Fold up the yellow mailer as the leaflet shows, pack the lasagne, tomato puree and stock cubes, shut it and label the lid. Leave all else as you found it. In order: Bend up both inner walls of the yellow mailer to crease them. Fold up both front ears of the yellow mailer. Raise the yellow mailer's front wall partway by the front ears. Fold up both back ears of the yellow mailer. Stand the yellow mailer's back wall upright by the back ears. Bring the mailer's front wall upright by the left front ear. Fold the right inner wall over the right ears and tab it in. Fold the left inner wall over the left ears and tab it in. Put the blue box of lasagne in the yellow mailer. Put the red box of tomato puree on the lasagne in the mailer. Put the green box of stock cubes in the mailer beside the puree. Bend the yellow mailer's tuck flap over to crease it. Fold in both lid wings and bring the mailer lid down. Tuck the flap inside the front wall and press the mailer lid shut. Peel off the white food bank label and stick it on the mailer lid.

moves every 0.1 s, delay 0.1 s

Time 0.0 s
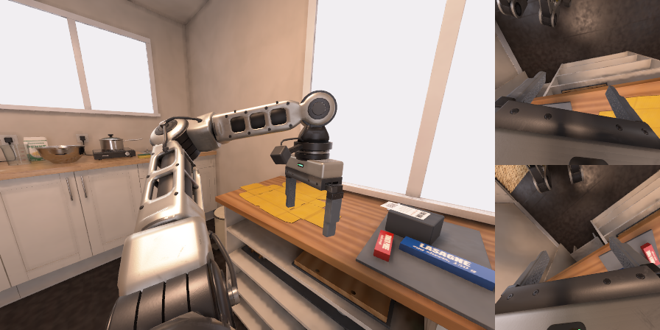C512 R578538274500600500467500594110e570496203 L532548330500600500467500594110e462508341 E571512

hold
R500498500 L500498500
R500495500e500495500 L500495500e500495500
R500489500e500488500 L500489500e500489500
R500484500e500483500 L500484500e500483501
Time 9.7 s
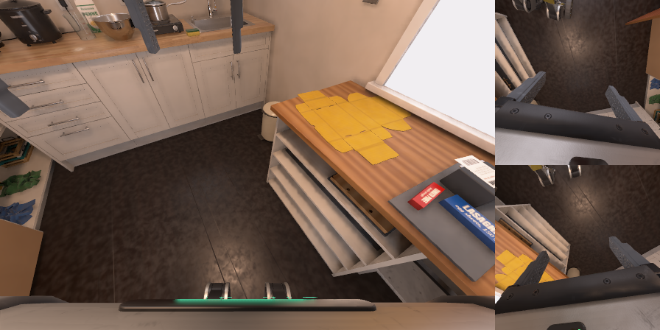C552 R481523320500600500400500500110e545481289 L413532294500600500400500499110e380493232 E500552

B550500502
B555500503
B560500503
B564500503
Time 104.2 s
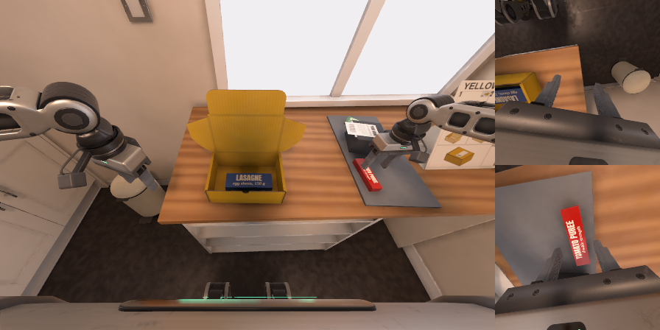C552 R606615335500600499400500494057e621534269 L432593305500600500406500534059e377520263 E500552

R500521500
R500510500
hold
hold
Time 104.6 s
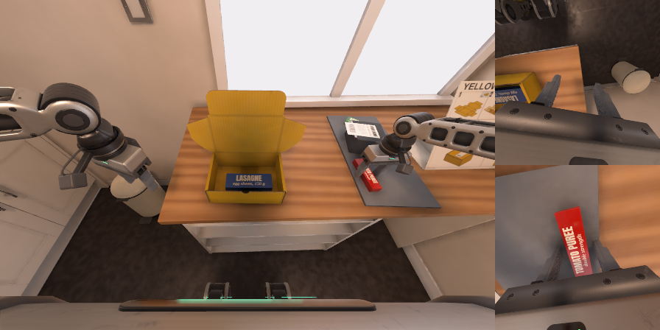C552 R607624335500600500400500494057e619538271 L432593305500600500406500534059e377520263 E500552

hold
R500500500500500500497
R500500500500500500496
R500500500500500500497
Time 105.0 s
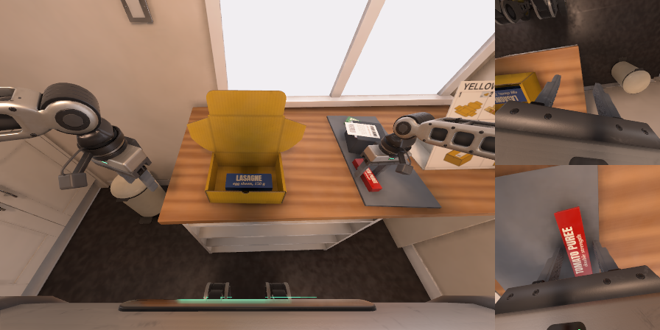C552 R606624335500600500400500494054e619538271 L432593305500600500406500534059e377520263 E500552

hold
R500500500500500500497
hold
R500500500500500500497
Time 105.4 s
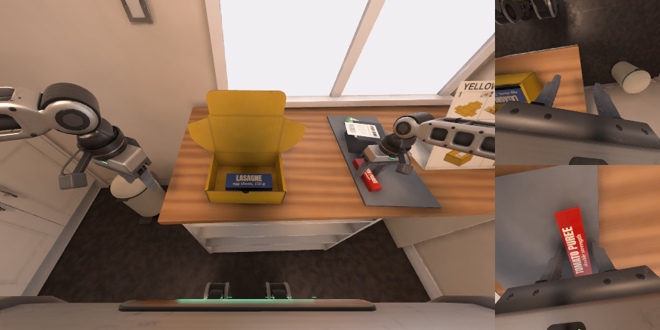C552 R606624335500600500400500494048e619538271 L432593305500600500406500534059e377520263 E500552

hold
R500500500500500500497
hold
R500500500500500500497
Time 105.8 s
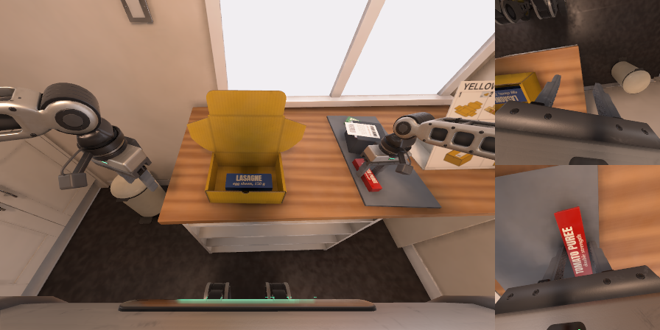C552 R606624335500600500400500494042e619538271 L432593305500600500406500534059e377520263 E500552

hold
R500500500500500500497
hold
R500500500500500500497
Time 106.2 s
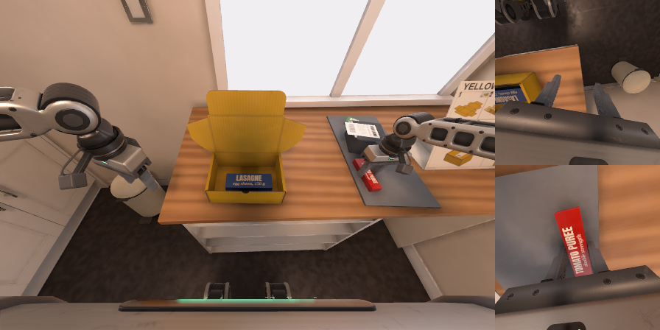C552 R606624335500600500400500494036e619538271 L432593305500600500406500534059e377520263 E500552

hold
R500500500500500500497
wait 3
R500479500
R499459500
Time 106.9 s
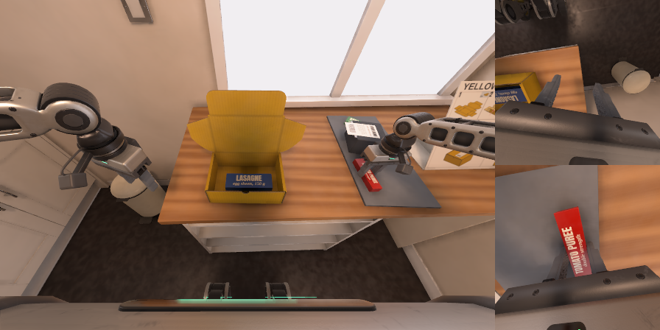C552 R606624335500600500400500494033e619538271 L432593305500600500406500534059e377520263 E500552

R494450499500497500500
R487453496500493500500
R477462494500488500500
R469473492499484500500e501490500
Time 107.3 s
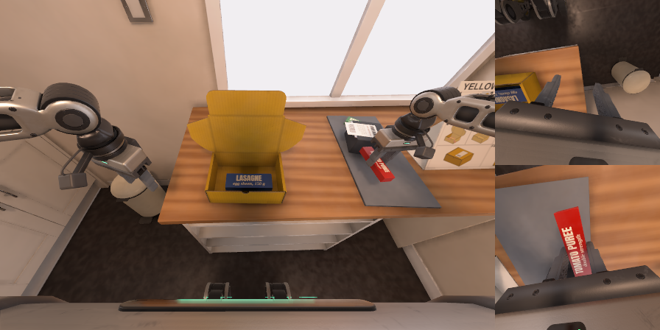C552 R604605334500600500401500489033e622532267 L432593305500600500406500534059e377520263 E500552

R463483490499482500500e499492504
R460490489500482500500e496496506
R459496489500482500500e495497508
R458499489500482500500
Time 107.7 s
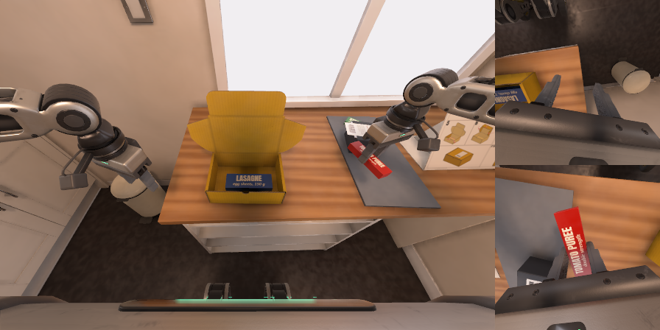C552 R588597330501600500407500464033e622529267 L432593305500600500406500534059e377520263 E500552

R457500489499482501500
R457500488499482501500
R457500488500481500500
R457500488500481500500
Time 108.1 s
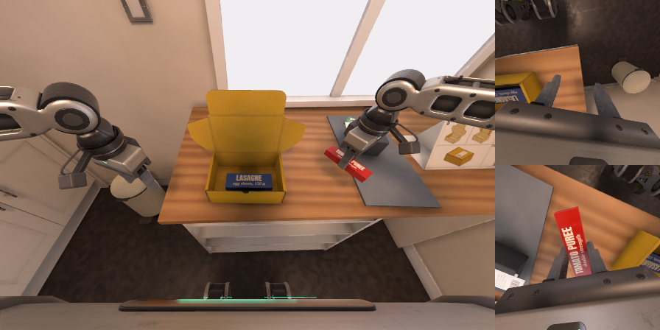C552 R570596325500600499420500440033e619528274 L432593305500600500406500534059e377520263 E500552

R458500488500482500500e484497521
R458500489500482501500
R457499491500482501500
R456500494500482500500
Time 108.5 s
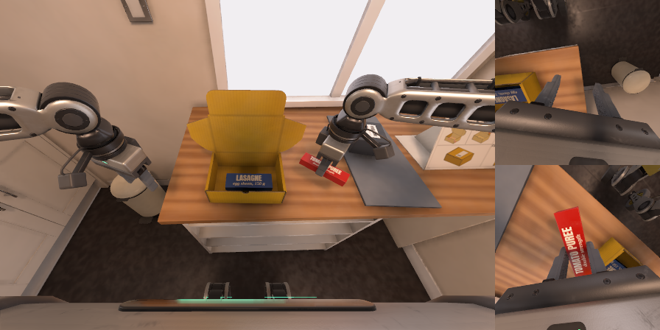C552 R551596319501600500440500420033e612528283 L432593305500600500406500534059e377520263 E500552

R456500497500482500500
R456500499499482500500e467500526
R456500500499482500500e464498525
R456500501500482501500e463499522
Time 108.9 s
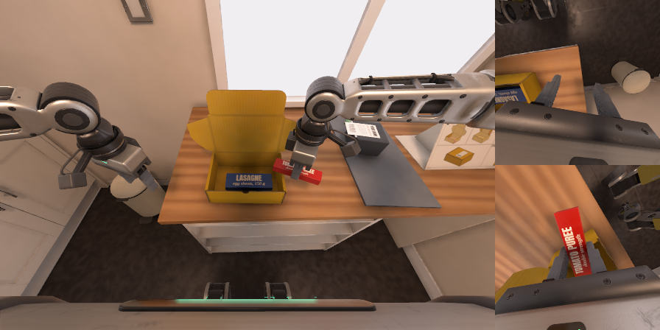C552 R532596318501600499465500406033e598528295 L432593305500600500406500534059e377520263 E500552

R456500501500482501500
R456501502500483501500
R455503507500487500500
R456505513501491500500
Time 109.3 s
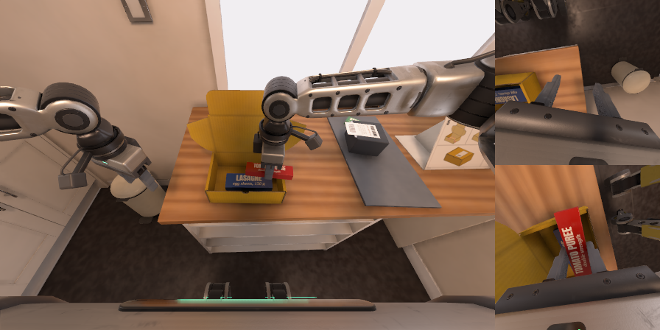C552 R512597318500600499491499400033e582529303 L432593305500600500406500534059e377520263 E500552

R458507517
R463508518500499501500
R478506511
R493502504
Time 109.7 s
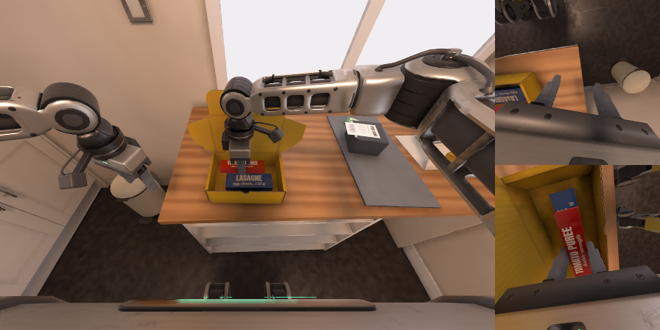C552 R494599325501600499500499400033e563532307 L432593305500600500406500534059e377520263 E500552

hold
hold
R501516504e498504500
R502532506
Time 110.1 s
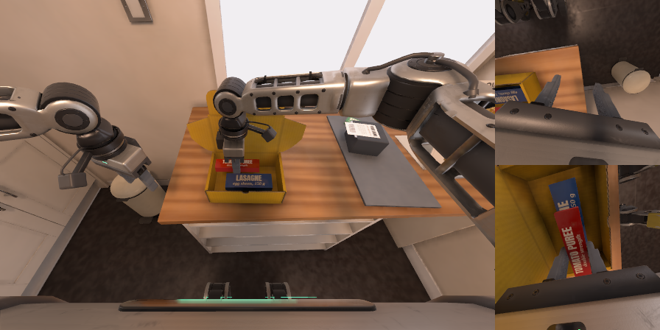C552 R492600325500600499499499400033e561533308 L432593305500600500406500534059e377520263 E500552

R501539504
R500536501
R500528499
R500519500
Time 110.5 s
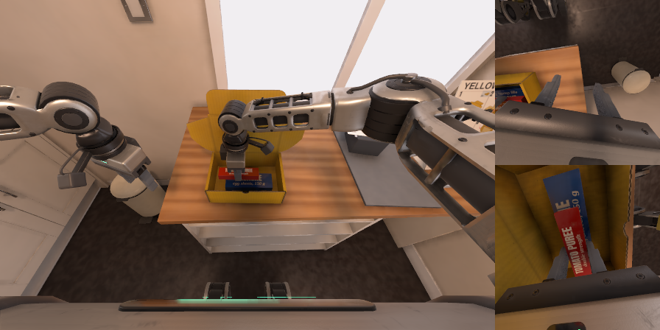C552 R493615327500600499499499400033e559540307 L432593305500600500406500534059e377520263 E500552

R500509500
R501503500500500500516
hold
hold
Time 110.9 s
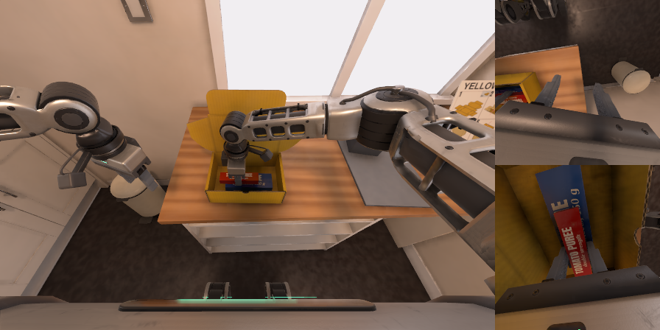C552 R493620327500600499499499400047e558543307 L432593305500600500406500534059e377520263 E500552

hold
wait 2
R500480500 L520498500
R500460500e506476503 L541496499
R503453500501502500500e508472503 L550496498
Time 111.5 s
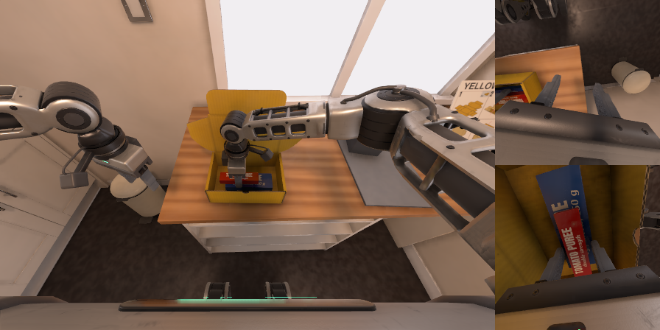C552 R493617327500600499499499400049e559542307 L436592305500600500406500534059e379519266 E500552

R507457498500504500500e513477501 L549496498
R519469494499509500500e522481499 L548496498
R531481491500514499500e531486496 L549495499
R537491490500517500500e536493493 L549496499
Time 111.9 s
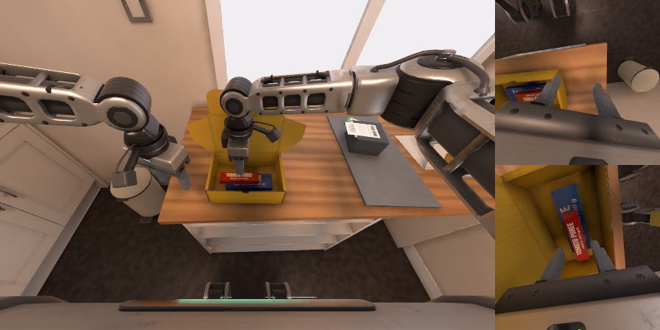C552 R497599326500600500492500400049e566531307 L457591305499600500406500534059e392514283 E500552

R537496490500517500503 L545496499
R537498489499517500500 L528498499
R537497489499517500500
R537497489500517499500 L500500500
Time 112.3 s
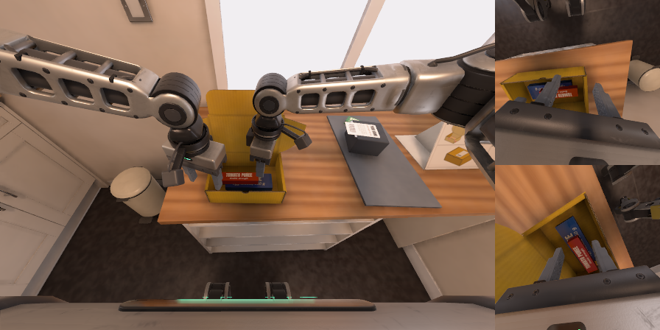C552 R513596321500600500467500406052e581529303 L475589304499600500406499534059e407512295 E500552

R537497489500517499500
R537497489500517500500
R537497490500517500503e532495478
R537498490499517499500
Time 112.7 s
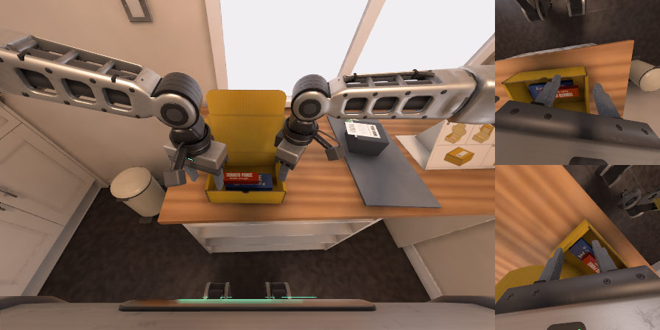C552 R529595317500600500444500417052e597528295 L475589304500600500406500534059e407512295 E500552

R537498489499517499500
R538498489500517500500
R538497490500517500503
R537497489500517500500
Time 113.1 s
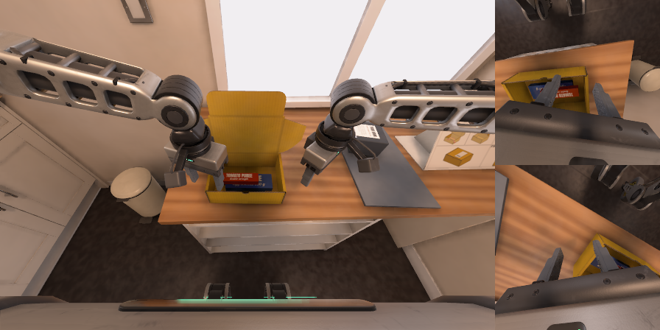C552 R546595312500600500424500435055e611528283 L475590304500600500406500534059e407513295 E500552

R536497489500517500500
R537497490500517499500
R535497490500516499500
R521498494499510500500
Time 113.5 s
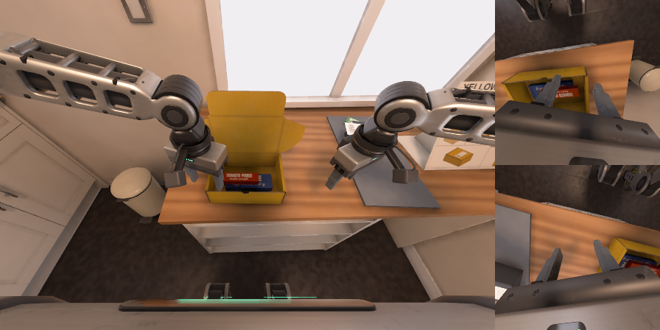C552 R562593308500600500410500457058e622528268 L475590304500600500406500534059e407513295 E500552

R507500498499504500503
hold
hold
hold
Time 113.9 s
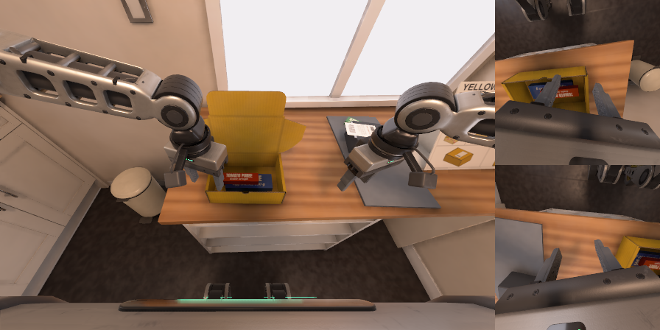C552 R568593306500600499406500466061e624529263 L475590304500600500406500534059e407513295 E500552

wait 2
B500500499
B500500494
B500500487
B500500479
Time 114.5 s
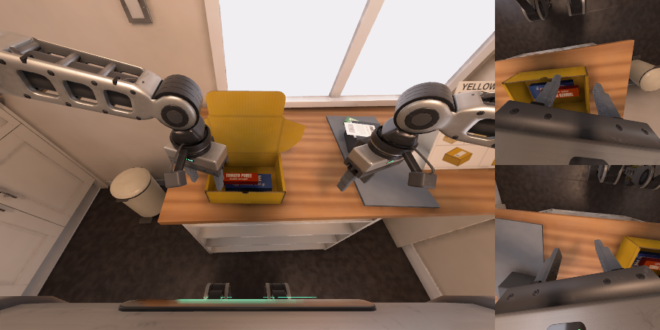C552 R568593306500600499406500466061e624529263 L475590304500600500406500534059e407513295 E500552

B500500473
B500500467
B500500460
L501500500 B500500454
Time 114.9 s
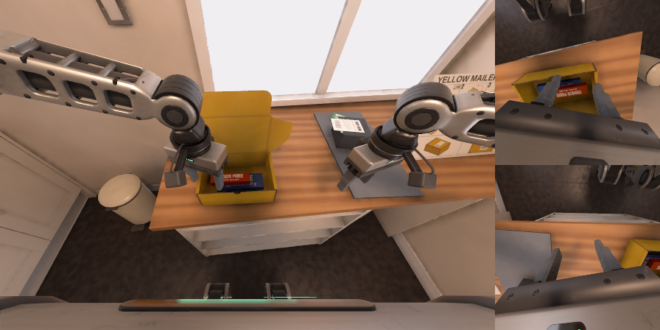C552 R568593306500600499406500466061e624529263 L475590304500600500406500534059e407513295 E500552

R501500499 B500500448
B500500443
B500500438
B500500434
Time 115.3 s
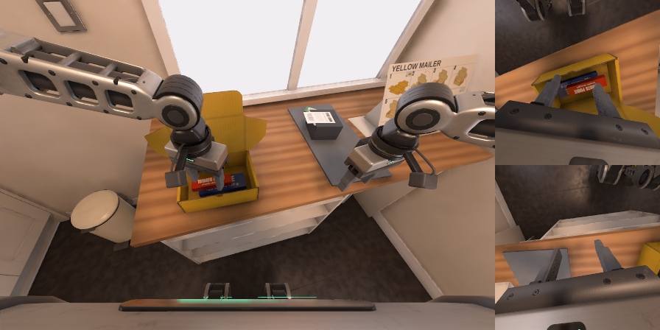C552 R568593306500600499406500466061e624529262 L475590304500600500406500534059e407513295 E500552

B500500430
B500500426
B500500423
B500500420
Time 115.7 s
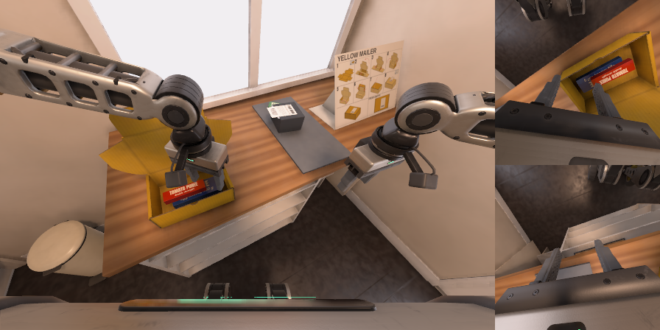C552 R568593306500600499406500466061e626529259 L475590304500600500406500534059e409513298 E500552

B500500418
B500500417
B500500417
B500500417
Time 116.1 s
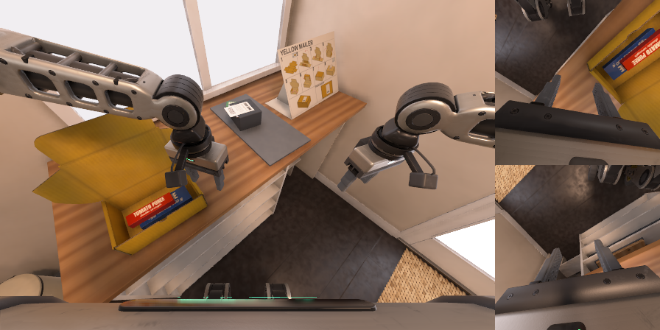C552 R568593306500600499406500466061e624529262 L475590304500600500406500534059e407513295 E500552

B500500417
B500500417
B500500419
B500500421
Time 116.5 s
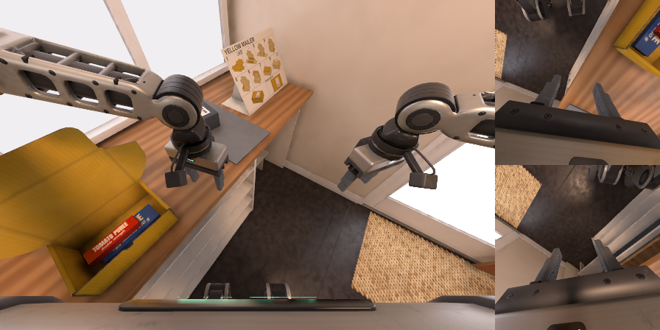C552 R568593306500600499406500466061e624529262 L475590304500600500406500534059e407513295 E500552

B500500424
B500500427
B500500431
B500500435
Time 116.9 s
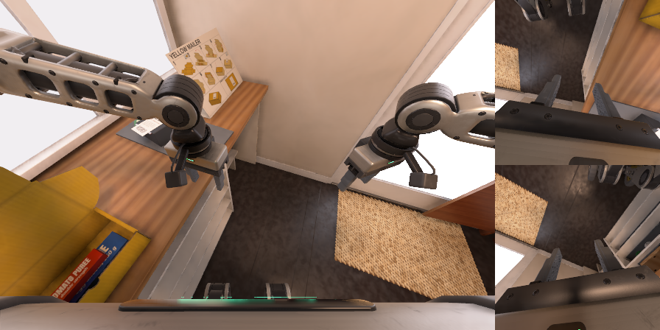C552 R568593306500600499406500466061e624529262 L475590304500600500406500534059e407513295 E500552

B500500440
B500500445
B500500450
B500500456
